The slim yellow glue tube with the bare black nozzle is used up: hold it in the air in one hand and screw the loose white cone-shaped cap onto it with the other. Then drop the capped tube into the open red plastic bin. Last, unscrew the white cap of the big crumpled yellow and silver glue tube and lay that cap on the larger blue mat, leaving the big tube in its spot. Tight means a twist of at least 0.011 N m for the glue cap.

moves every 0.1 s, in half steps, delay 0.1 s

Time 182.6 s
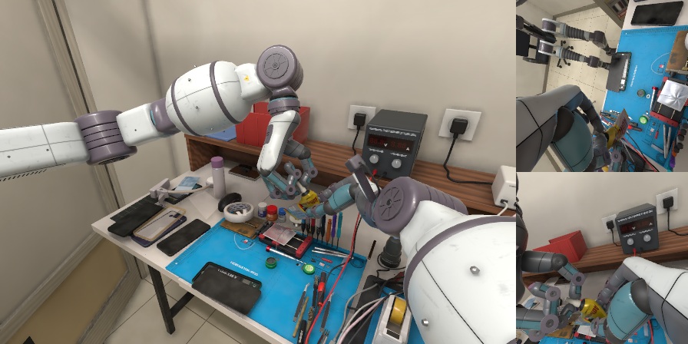C528 R528586376438564546558498581012t522533653i530568655m506563654e534544216 L520578376562577484568457560000t525456633i528430635m509444579e403558407

L501500502442430513500
L501500502441430512500
L501500502441430512500
L499502503441430512500
L499502503441430512500
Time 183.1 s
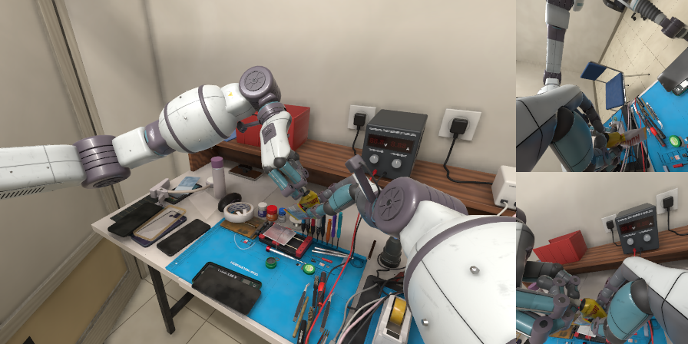C528 R528586376438564546558498581012t522533653i530568655m506563654e534544216 L520577377562577484518506598000t524455633i528430636m509444579e393575409

L499504503441428512500
L500502500444428513500
L498504501444430513500
L498504501447434509500
L498504501451438507500e448562489
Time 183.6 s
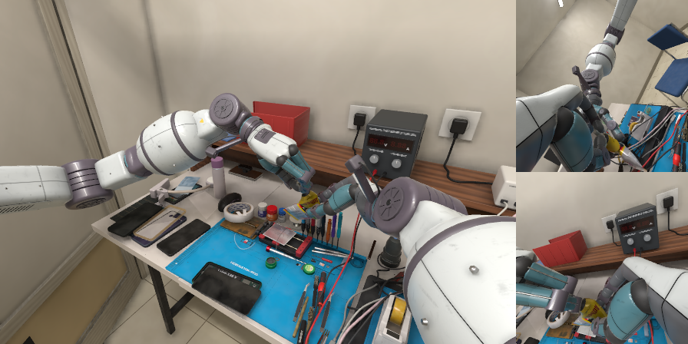C528 R528586376438564546558498581012t522533653i530568655m506563654e534544216 L520577378561578483456550575000t524455633i528430636m509444579e376591411

L499502498457446507500e475580465
L500504496463454506500e498592444
L501502497469460505500e512590431
L502502495472462506500e536604397
L502500495477466506500e567618350
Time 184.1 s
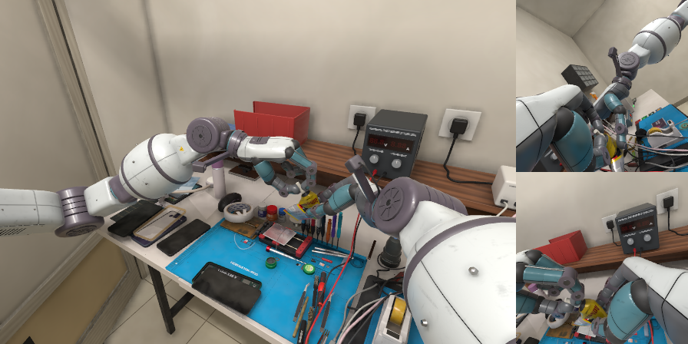C528 R528586376438564545558498581012t521533653i530568655m506563654e534544216 L520577378562576482428565526000t524455633i528430636m509444579e370610402

L502502495478468506500e590612317
L502502499481470507500e594584313
L500502500483472506500e591554321
L498500501484472508500e586530334
L497498499485474507500e572512361
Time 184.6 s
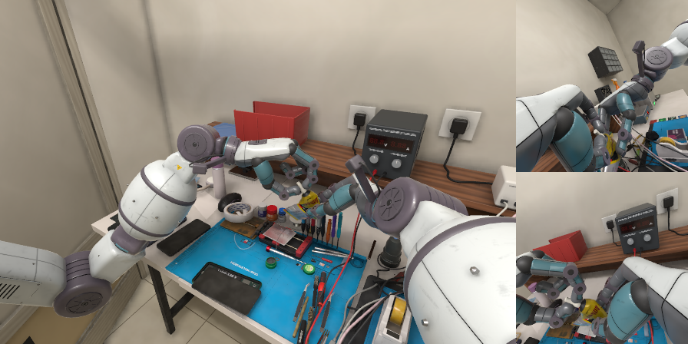C528 R528586376438564546558498581012t521533653i530568655m506563654e534544216 L520577378563575481422563492000t524456633i528430636m509444579e390633361

L496496500489480505500e558498392
L496494500495488504500
L495496503e517494475
Lt501493497i501509495e506498493
L498498501
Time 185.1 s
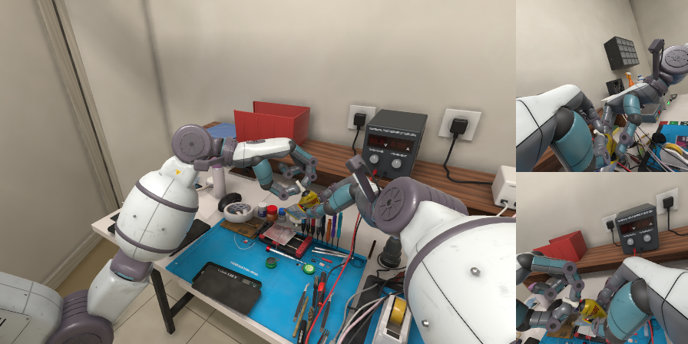C528 R528586376438564546558498581012t521533653i530568655m506563654e534544216 L519577378563576482422558475000t524456633i528430636m509444579e402634338

hold
hold
R500502500 L498496501
R504504498 L494492501
R508508498 L488488503
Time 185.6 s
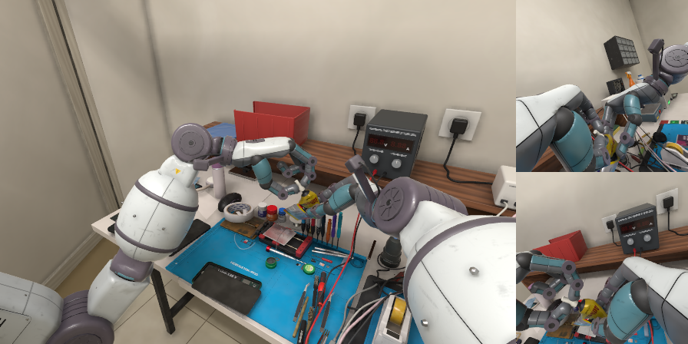C528 R528586376438564546558498581012t521533653i530568655m506563654e534544216 L518577378562576483422558475000t524456633i527430636m509444579e403634338

R513510494496502502500 L481486507501500502500
R523512487486510502500 L466486516503506507500
R536508479473518504500 L447490524508512512500e478492572
R545502477462524504500 L432500534513518518500e454492610
R546500476454528506500 L423512538515522522500e433488630
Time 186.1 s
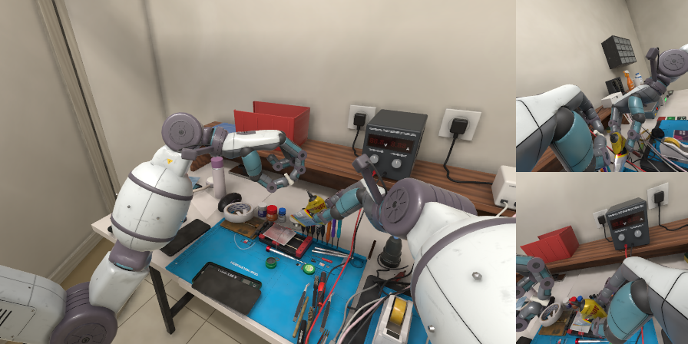C528 R533589373439567543563507577012t522533653i530568655m506563654e534544216 L511574381559579483419555480000t524456633i527430636m509444579e401633345

R546498476452530505500 L424528540515522524500e413486640
R544496475450530506500 L427544538515524524500e395480641
R542494476449530504500 L431556536514524525500e399480620
R543494478449528504500 L435560535514524525500e421482581
R544496480450528506500 L441568530514524525500e439492550
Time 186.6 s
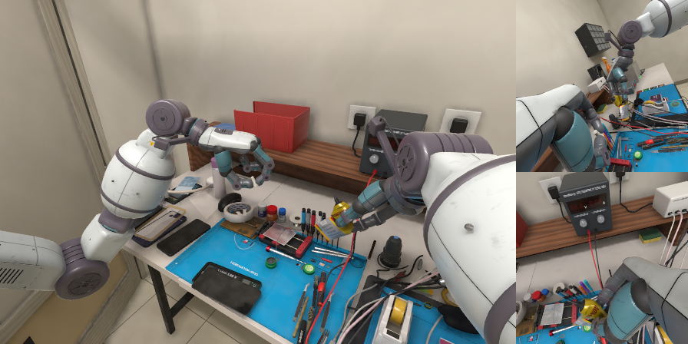C528 R544589366444578529578538549012t522533653i530568655m506563654e536540222 L492582390539591487408540503000t524456633i527430636m509444579e379629377

R545498477450528506500 L446572527514524525500
R543502478449530504500 L450578525514524525500e437486549
R542504481449528504500 L452578524514522525500e429478557
R536510483450528506500 L455582523515522522500e439482544
R533518485452526505500 L462586518512520521500
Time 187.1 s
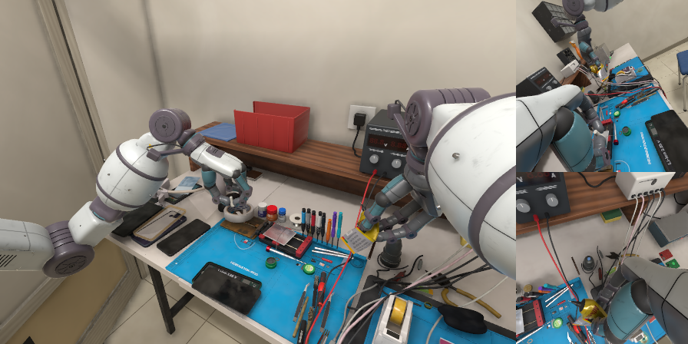C528 R556589360445583509583555507012t522533653i530568655m506563654e539535239 L477601397517598494405518526000t524456633i527430636m509444579e363626390

R525532488459520506500 L471590513511518519500
R518546496468514506500 L476588511509514515500
R509558500478508506500 L484578508507510510500e482524480
R503562505486502504500e500512538 L489564505e490526474
R500562504491500504500e500516529 L496544500501502502500
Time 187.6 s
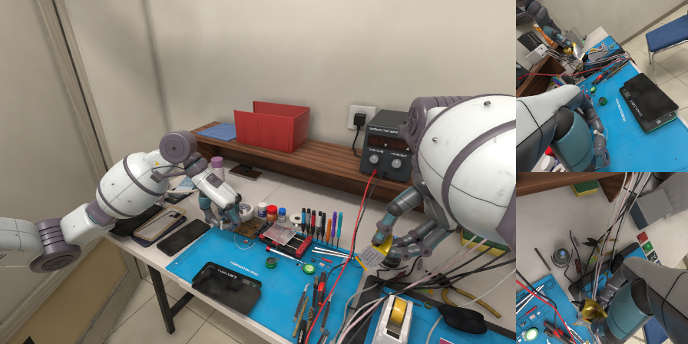C528 R562598357440580493579557476012t522533653i530568655m506563654e541535256 L469623401503600502409502540000t524456633i527430636m509444579e353628391

R499558507494500505500e499516527 L498532501
R495550509494500505500 L500526500
R492540512496500506500 L500522500
R490538511496500506500 L499520498
R490532511496500506500 L500510500
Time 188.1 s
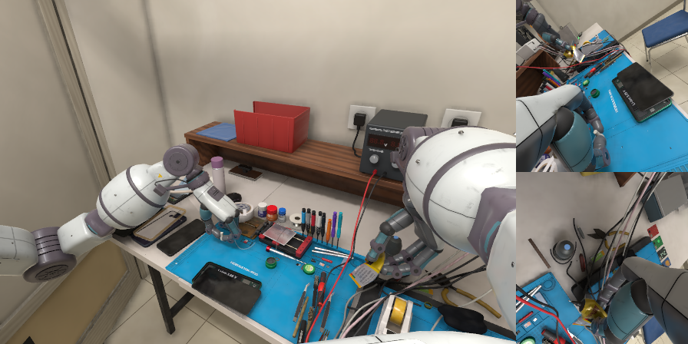C528 R561612358436576488575559472012t522533653i530568655m506563654e540540263 L469632401502600502409501541000t524456633i527430636m509444579e351631388

R490528511496500506500 L500504500
R488524512499498507500
R485524511501496506500
R487522510501496506500
R492520510501498506500
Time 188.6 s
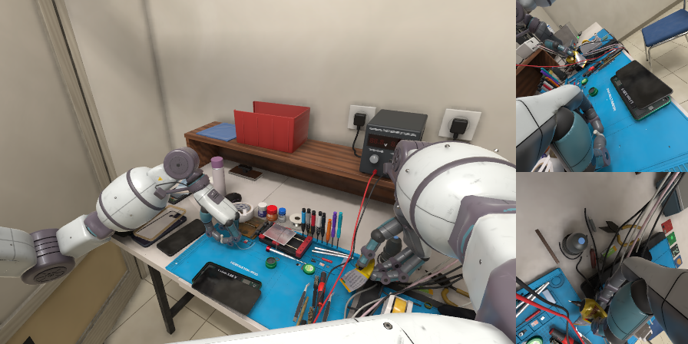C528 R557619361432572485572563472012t522533653i530568655m506563654e540543269 L469634401502600502409501541000t524456633i527430636m509444579e351632387

R493518510502498508500
R494518507502496508500
R494516507502496508500
R495512504503498507500
R499508503t500504499m500499499e501500506
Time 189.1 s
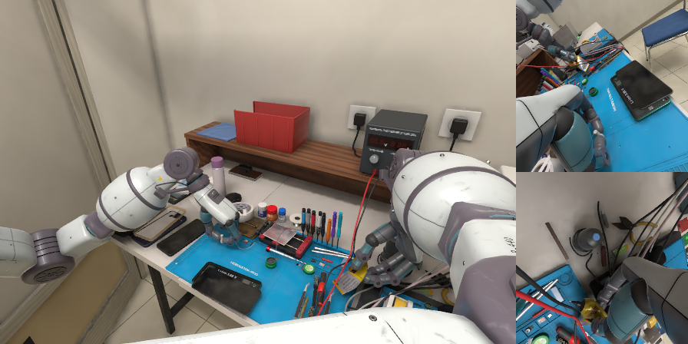C528 R555624364427567484569568474012t522533653i530568655m506563654e539547272 L469634401502600502409501541000t524456633i527430636m509444579e351632387

R500504500501500502500
Rt500506500i500495499m500498500
hold
hold
Rt500508499i500493499m500496499
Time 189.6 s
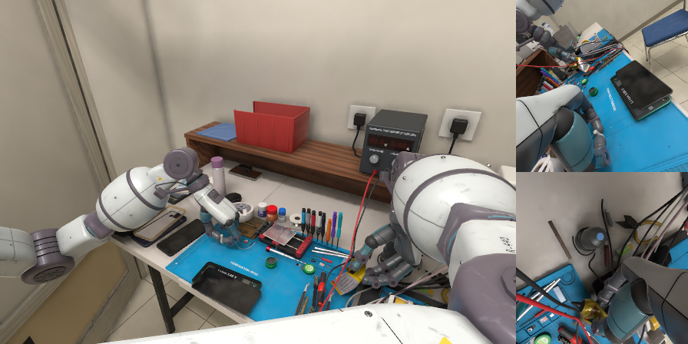C528 R555625364426566484567570475012t521533654i530567655m506563655e539547273 L469634401502600502409501541000t524456633i527430636m509444579e351632387

R500502500 L500504500
R498504501 L500508500
R498506501 L500510500
Rt501510498i499492497 L500510500
R500504500 L500510500
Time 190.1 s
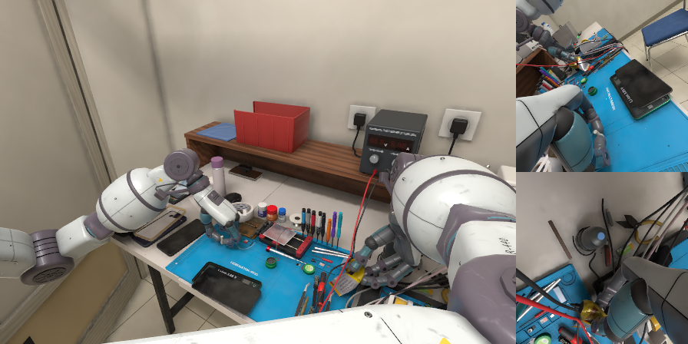C528 R555626364426566484567570475011t521532654i530566656m506562655e539547273 L469635401502600502409501541000t524456633i527430636m509444579e350632387

L500512500
L500512500
L500512500t502493498
L500510500
L500510500
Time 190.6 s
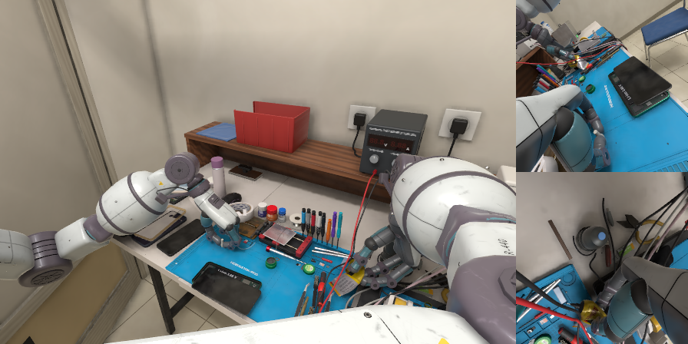C528 R555626364426566484567570475011t521532654i530566656m506562655e539547273 L469638401502600502409501541000t524456633i527430636m509444579e349633386

L500500500
hold
hold
hold
hold
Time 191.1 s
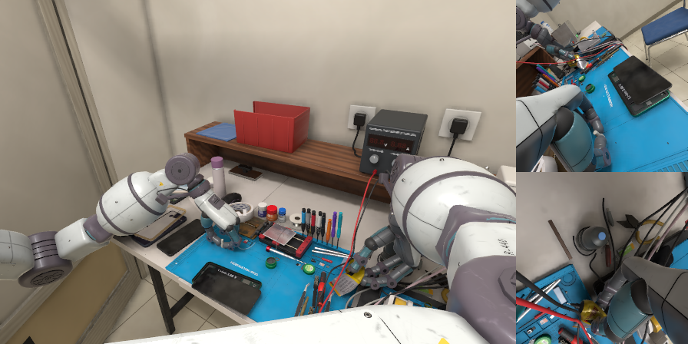C528 R555626364426566484567570475011t521532654i530566656m506562655e539547273 L469638401502600502409501541000t524456634i527430635m509444579e349633386

hold
Rt501510498i500493498 Lt501495498i501506497
Rt501508498i500499499m500503499 Lt500499499i500502499
Rt500504499i500509500m500509501 Lt500501500i500499500
Rt500502499i500514499m500513500
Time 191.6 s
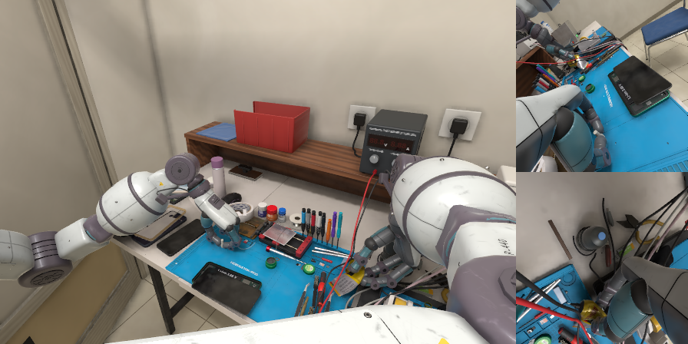C528 R555626364426566484567570475011t521533654i530567656m506563655e539547273 L469638401502600502409501541000t524456633i527430636m509444579e349633386

Ri500514500m500516500 Lt500501500i500499500
Ri500511499m500517499 Lt500502500i500499500
Ri500510499m501516500 Lt500504500i499496500
Ri500509499m501515501 Lt500506500i499492500m500501505
Rm501515502 Lt500504500i499494500m500502509
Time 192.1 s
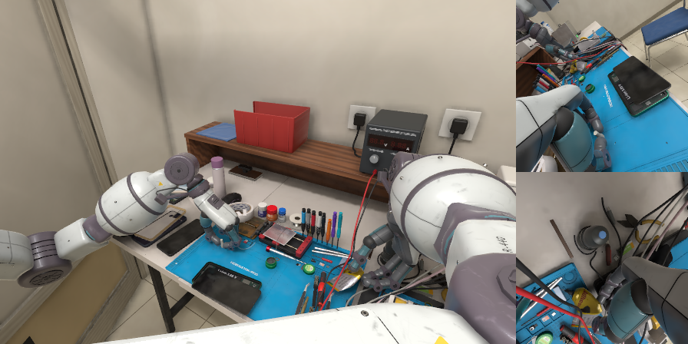C528 R554625364426566484567570475022t521535653i530579653m506576652e539547273 L468638401502600502409501541003t524459633i527427636m509444579e349633386

Ri500507501m500515503 Lt500501500m500502509
Ri500507502m500514504 Lm500500507
Rm500514504 Lm500499505
Ri500506502m500514504
Ri500506502m500514504 Lm500500502
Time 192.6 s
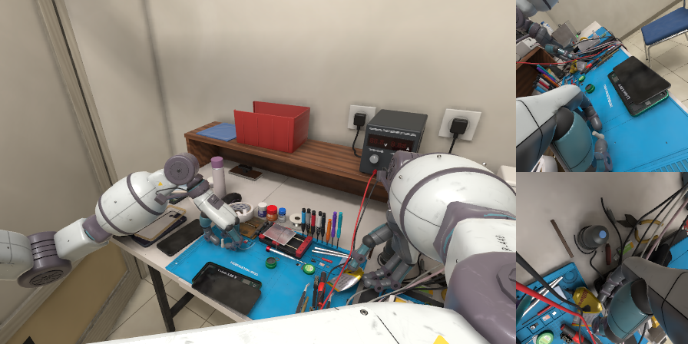C528 R554625364426566484568569475025t521535653i530581653m506580652e539547273 L468638401502600502409501541008t524462633i526421636m509446590e349633386

Ri500506503m500514504
Rm500514504
L503498501
R509512496 L504490500
R512512497m500512503 L504484500
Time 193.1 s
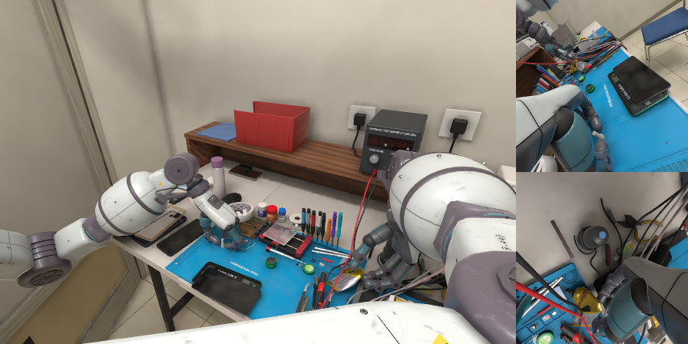C528 R554625365427566484568569475026t521535653i530581655m506582654e539547273 L468638401502600502409501541008t524462633i526421636m509446592e349633386

R516510497 L504476500
R522508499 L503472501
R524506500 L501464502
R525504502m500510502 L496458502
R525502502 L491444504
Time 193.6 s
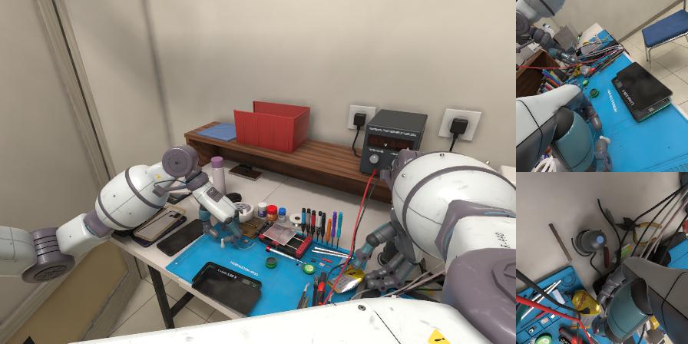C528 R556624365426566484567570475027t521535653i530582655m506583655e539547274 L468631401502600503409501541008t524462633i526421636m509446592e351631388

R523500502i501504500 L485430507
R521496502m500508501 L482418508
R519488502i500501500m500506501 L479414507
R516474501i500497499m500503500 L478412510
R512458503i500495499m500499500 L477412508
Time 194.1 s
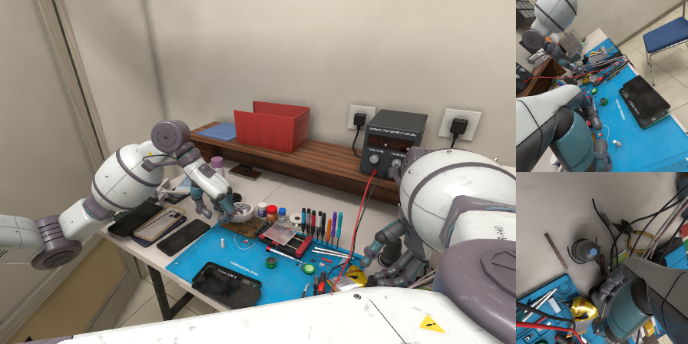C528 R561623365426566484567570475033t521535653i530587656m506590657e538546277 L464613402502600503409501541008t524462633i526421636m509446592e354624395

R510442498i500496499m500495499 L477418508
R506430495m500492498e503468492 L481430507e503458536
R502420486m500493498e503462483 L488456503e492462535
R500410480e504460476 L493478503e486472526
R498406477e504464472 Le491488513
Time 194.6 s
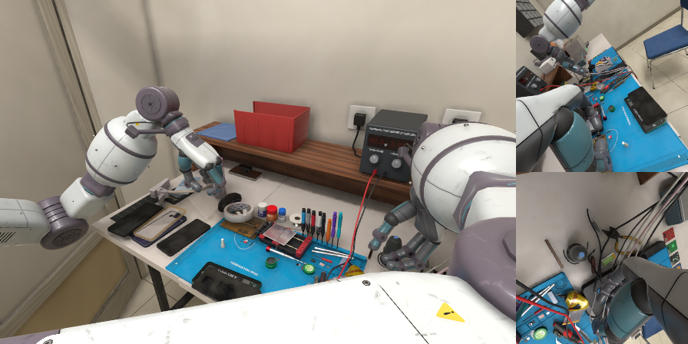C528 R563608364426566485567570475027t521535653i530582654m506583655e539540275 L459594404502600503409501541008t524462633i526421636m509446592e355614403

R498404477i500499500m500499500e502462477 L500498500
R497406475
R498410477e500458480 Le500498500
R498432481e499458487 Le501502502
R499452489e497466495
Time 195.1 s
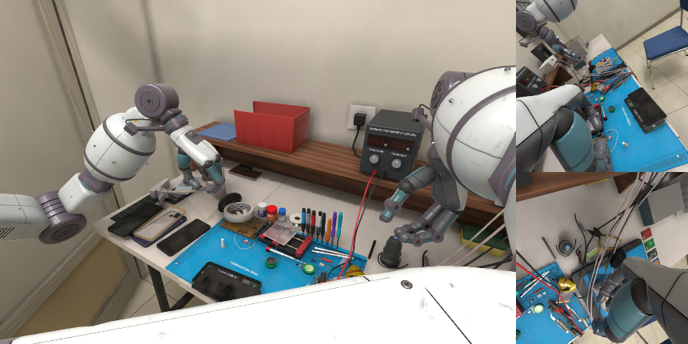C528 R563584358427566485568569475026t521535653i530581654m506581654e540530267 L459593404502600502409501541008t524462633i526421636m509446592e354612405

R500476496
L501500502
hold
hold
hold
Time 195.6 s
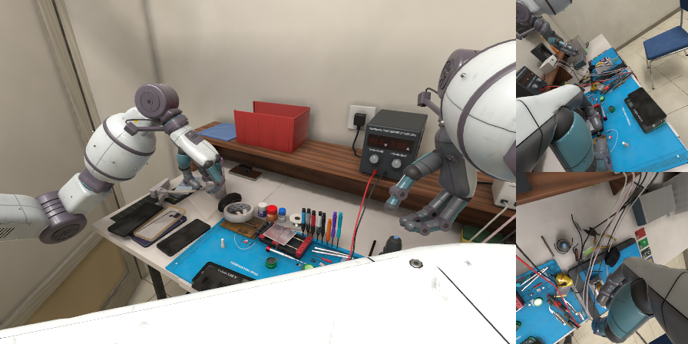C528 R563577357426566484567570475026t521535653i530581654m506581654e539526266 L459593404502600502409501541008t524462633i526421636m509446592e354612405

hold
hold
hold
hold
hold
